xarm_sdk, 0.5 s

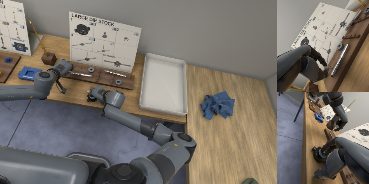R 478 -28 37, 10 10 -99, 50 85 14, 59, tips 17 8 124, 27 84 125, 6 83 125, -13 40 67. L 598 171 83, 42 16 -89, -87 35 -35, 4, tips 16 -31 124, 24 -58 125, 6 -44 68, -13 -41 60. Base. Camera 113 -178 882, 48 -8 -87, 15 -97 18
right.set_servo_cartesian([478.1, -27.9, 36.8, 172.0, 2.0, 149.4])
right.set_gripper_position(522)
right.move_thumb(16.7, 8.2, 124.0)
right.move_index(26.9, 84.0, 124.5)
right.move_middle(5.6, 83.4, 124.6)
right.move_ring(-13.1, 40.1, 66.5)
left.set_servo_cartesian([597.9, 170.9, 82.8, -158.5, 16.8, -105.1])
left.set_gripper_position(33)
left.move_thumb(16.1, -30.9, 123.5)
left.move_index(24.5, -58.0, 124.7)
left.move_middle(5.6, -44.3, 67.6)
left.move_ring(-13.3, -41.3, 59.8)
base.move(0.0, 0.0, 0.0)

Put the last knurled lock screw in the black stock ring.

right.set_servo_cartesian([476.6, -31.1, 25.3, 173.9, 1.6, 149.3])
right.set_gripper_position(529)
right.move_thumb(16.8, 8.2, 124.0)
right.move_index(26.2, 81.6, 124.5)
right.move_middle(5.6, 87.4, 126.6)
right.move_ring(-13.1, 40.1, 66.7)
left.set_servo_cartesian([535.4, 133.2, 63.9, -170.6, -13.6, -85.8])
left.set_gripper_position(0)
left.move_thumb(17.3, -35.8, 122.5)
left.move_index(24.5, -53.7, 123.7)
left.move_middle(5.6, -44.3, 67.5)
left.move_ring(-13.2, -41.3, 59.8)
